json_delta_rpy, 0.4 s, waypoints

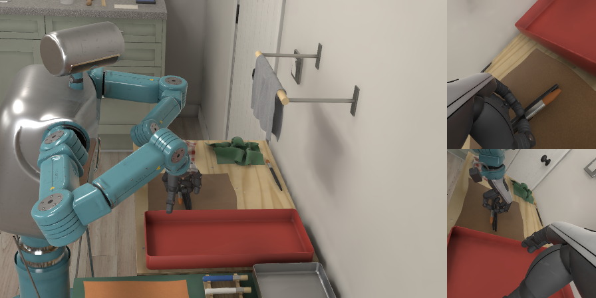R 402 -326 172, 0 0 -100, 57 82 -1, 96, tips 15 -12 123, 21 106 124, 4 106 125. L 423 -69 26, 0 0 -100, -100 -1 0, 1, tips 18 -35 106, 19 -56 108, 7 -45 62. Base. Camera 262 -1662 1019, 15 87 -46, 99 -14 8

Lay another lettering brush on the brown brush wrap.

{"right": {"position": {"x": -0.2, "y": 0.2, "z": 0.6}, "rotation": {"roll": 0.0, "pitch": 0.0, "yaw": -0.3}, "thumb": {"thumb_x": 0.0, "thumb_y": 0.1, "thumb_z": 0.0}}, "left": {"position": {"x": 2.8, "y": -0.3, "z": -8.0}, "rotation": {"roll": 0.2, "pitch": -0.4, "yaw": 2.3}, "thumb": {"thumb_x": 0.5, "thumb_y": -2.1, "thumb_z": -1.3}, "index": {"index_x": 0.6, "index_y": 3.6, "index_z": -1.8}, "middle": {"middle_x": 0.0, "middle_y": 0.0, "middle_z": -0.1}}, "base": {"forward": 0.0, "left": 0.3, "turn_left": 0.0}}
